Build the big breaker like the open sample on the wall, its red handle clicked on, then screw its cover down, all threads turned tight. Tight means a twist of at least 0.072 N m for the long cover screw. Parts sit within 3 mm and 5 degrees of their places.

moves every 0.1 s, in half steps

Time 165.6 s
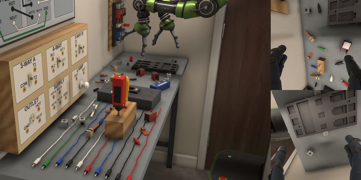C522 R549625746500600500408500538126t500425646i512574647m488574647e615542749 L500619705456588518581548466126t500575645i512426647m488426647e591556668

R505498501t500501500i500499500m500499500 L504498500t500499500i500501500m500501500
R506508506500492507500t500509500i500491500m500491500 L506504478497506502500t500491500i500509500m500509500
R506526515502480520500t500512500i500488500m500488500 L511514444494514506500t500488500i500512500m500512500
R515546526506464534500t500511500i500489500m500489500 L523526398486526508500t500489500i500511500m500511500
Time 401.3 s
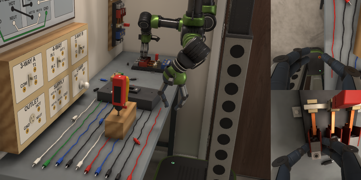C522 R519646749498600491478491403023t500479646i512519646m488519646e601584723 L541634549499600495407501537025t500521646i512480647m488479647e567584631

hold
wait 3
Rt500505498i500497499m500497499
Rt500499500i500499500m500499500
R502502499t500498500i500502500m500502500
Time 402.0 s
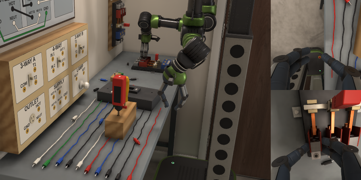C522 R519646749498600491478491403024t500478646i512519646m488519646e602584723 L541634549499600495407501537025t500521646i512480647m488479647e567584631

Rt500498500i500503500m500503500
hold
R502500499
hold
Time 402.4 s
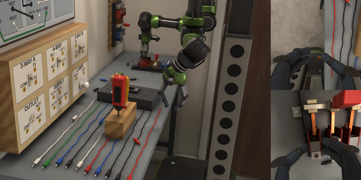C522 R519646749498600491478491403027t500476646i512520646m488519646e602584723 L541634549499600495407501537025t500521646i512480647m488479647e567584631

Ri500503501m500503501
Ri500504501m500504501
R502500499
R502494499
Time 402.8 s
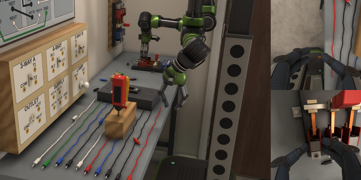C522 R519646749498600491478491403027t500476646i512521646m488520646e602584723 L541634549499600495407501537025t500521646i512480647m488479647e567584631

R502484499i500504501m500504501
R502472499
R501458502i500501500m500501500
R503458501i500499500m500499500
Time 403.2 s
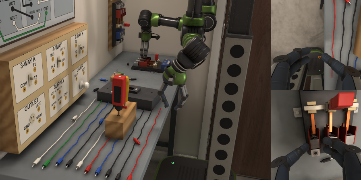C522 R519642748498600491478491403031t500476646i512524647m488524647e602584723 L541634549499600495407501537025t500521646i512480647m488479647e567584631

hold
hold
hold
hold
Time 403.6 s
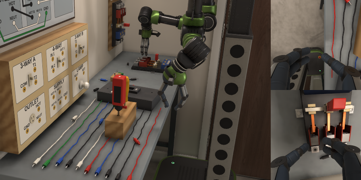C522 R519639749498600491478491403029t500476646i512523647m488522647e602584723 L541634549499600495407501537025t500521646i512480647m488479647e567584631

R499482487499508505500t500496500i500504500m500504500
R498466469496520509500t500488500i500512500m500513500
R495464440491540520500t500481500i500519500m500520500
R494476415486554527500
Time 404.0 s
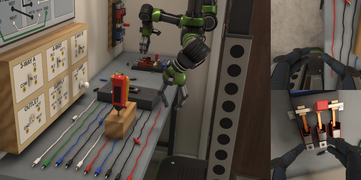C522 R518634743490599489466487407056t500463646i512536647m488536647e603584723 L541634549499600495407501537025t500521646i512480647m488479647e567584631

R493492399481564530500
R494500392476568530500
R494506392471568526500
R491508391468568524500
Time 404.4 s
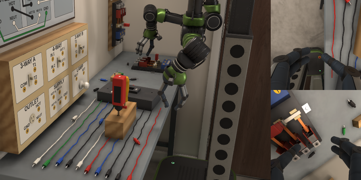C522 R516634725468594486438468428068t500457646i512542647m488542647e608584725 L541634549499600495407501537025t500521646i512480647m488479647e567584631

R490510390466568518500
R489508388463570513500
R488508386464570505500
R487506384464570498500
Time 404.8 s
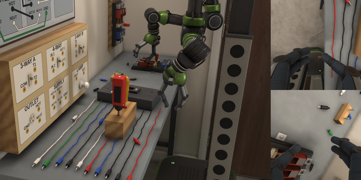C522 R514636706455588484419453465068t500457646i512542647m488543647e609583728 L541634549499600495407501537025t500521646i512480647m488479647e567584631

R485504381464572491500
R484500379463572485500
R484498379464574479500
R483494378466576474500
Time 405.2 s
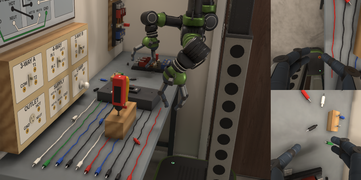C522 R511636687456589486410457510068t500457646i512542647m488543647e602584728 L541634549499600495407501537025t500521646i512480647m488479647e567584631

R480492377468578470500
R481492374471580466500
R480490372473582467500
R480490370475586466500
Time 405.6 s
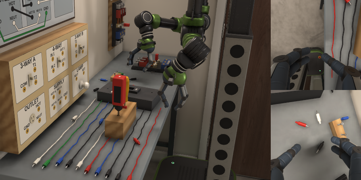C522 R508635667467594490420477555068t500457646i512542647m488543647e590585723 L541634549499600495407501537025t500521646i512480647m488479647e567584631

R478490366478590467500
R479490363481594467500
R479490363484596470500
R480492365487596470500
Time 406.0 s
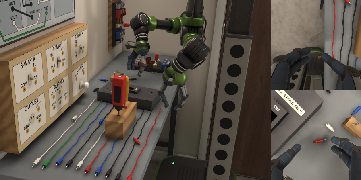C522 R505634645481598495457496590068t500457646i512542647m488543647e579583715 L541634549499600495407501537025t500521646i512480647m488479647e567584631

R479494368491594473500
R479496371495592475500
R480500377498588478500
R482506385500582481500
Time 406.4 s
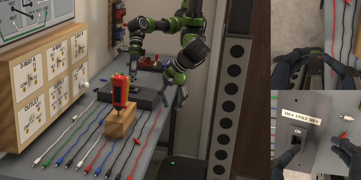C522 R502634624495600501507500600068t500457646i512542647m488543647e569579703 L541634549499600495407501537025t500521646i512480647m488479647e567584631

R486518406501568486500
R489528432499550491500
R495524461500530496500
hold
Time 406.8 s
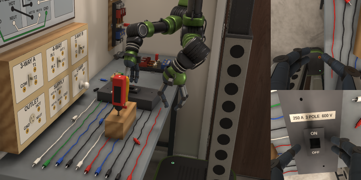C522 R500638612501600502534498594068t500457646i512542647m488543647e564574692 L541634549499600495407501537025t500521646i512480647m488479647e567584631

hold
hold
hold
hold
R501510502t500505500i500495500m500495500
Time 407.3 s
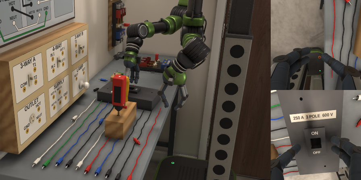C522 R500638612501600502535498594068t500457646i512542647m488543647e563574692 L541634549499600495407501537025t500521646i512480647m488479647e567584631

R501520502
R502528503t500505500i500495500m500495500
R501528502t500505500i500495500m500495500
R502520503t500505500i500495500m500495500
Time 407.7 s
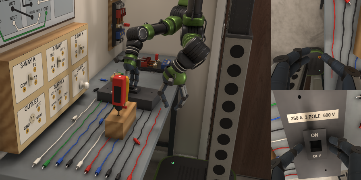C522 R500642612501600502535498594058t500462646i512537647m488537647e563574692 L541634549499600495407501537025t500521646i512480647m488479647e567584631

R501510502t500505500i500495500m500495500
Rt500505500i500495500m500495500
Rt500505500i500495500m500495500
Rt500505500i500499500m500499500
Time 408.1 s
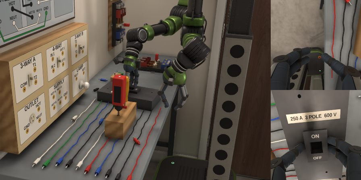C522 R500643612501600501535499594049t500466646i512533647m488533647e563574691 L541634549499600495407501537025t500521646i512480647m488479647e567584631

Rt500505500
Rt500505500
Rt500507498i500492498m500493498
Rt500515496i500485497m500486497
Rt500521493i500480495m500480495
R502494503m500482496
R502484503t500521494m500482496
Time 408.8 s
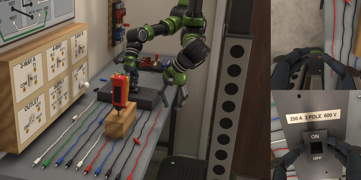C522 R500643612501600501535499594044t500470645i512531646m488531646e563574692 L541634549499600495407501537025t500521646i512480647m488479647e567584631

R504468502
R503452501
R503458501
R503470501
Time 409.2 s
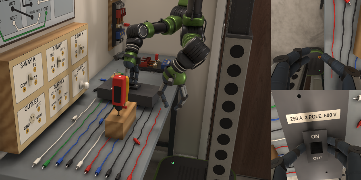C522 R500638612501600502535498594044t500470645i512531647m488531646e564574692 L541634549499600495407501537025t500521646i512480647m488479647e567584631

hold
hold
hold
hold
